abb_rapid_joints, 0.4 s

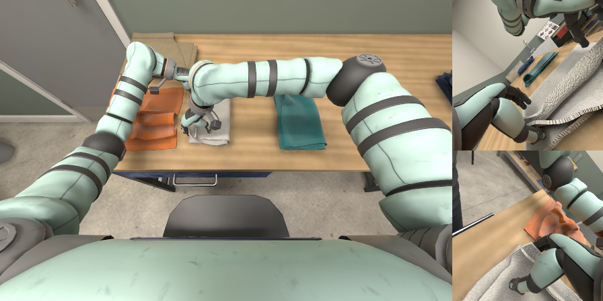R joints 88 25 -76 98 100 -75 22, 399 88 841, -1 -25 -97, -1 97 -25, 48, tips 13 9 105, 18 70 105, 3 70 105. L joints 52 26 -14 71 119 -98 -37, 566 88 841, 0 -39 -92, 0 92 -39, 48, tips 13 -9 105, 18 -70 105, 3 -70 105. Torso joints 192. Base. Head 0 57. Camera 157 1 1285, 37 0 -93, 0 -100 0
T_ROB_R: MoveAbsJ [88.3,25.2,-76.4,98.5,100.4,-75.1,21.7], vmax, fine, tool0;
T_ROB_R: g_MoveTo 48.1;
T_ROB_R: Set_thumb [12.7,9.1,104.5];
T_ROB_R: Set_index [17.9,69.8,105.2];
T_ROB_R: Set_middle [3.0,69.8,105.2];
T_ROB_L: MoveAbsJ [51.7,25.6,-13.6,71.4,119.0,-98.5,-37.0], vmax, fine, tool0;
T_ROB_L: g_MoveTo 48.1;
T_ROB_L: Set_thumb [12.6,-8.9,104.5];
T_ROB_L: Set_index [17.8,-69.6,105.1];
T_ROB_L: Set_middle [3.1,-69.6,105.2];
Set_torso [192.0];
Set_base [0.0,0.0,0.0];
Set_head [0.0,57.3];

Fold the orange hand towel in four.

T_ROB_R: MoveAbsJ [88.5,24.5,-76.2,97.8,100.0,-74.7,22.2], vmax, fine, tool0;
T_ROB_R: g_MoveTo 51.6;
T_ROB_R: Set_thumb [12.7,7.2,104.5];
T_ROB_R: Set_index [17.9,71.1,105.1];
T_ROB_R: Set_middle [3.0,71.0,105.2];
T_ROB_L: MoveAbsJ [51.3,26.2,-13.2,71.7,119.3,-98.5,-36.9], vmax, fine, tool0;
T_ROB_L: g_MoveTo 51.5;
T_ROB_L: Set_thumb [12.6,-7.6,104.5];
T_ROB_L: Set_index [17.8,-71.3,105.1];
T_ROB_L: Set_middle [3.1,-71.4,105.3];
Set_base [-0.1,0.0,0.0];
Set_head [-0.1,57.2];
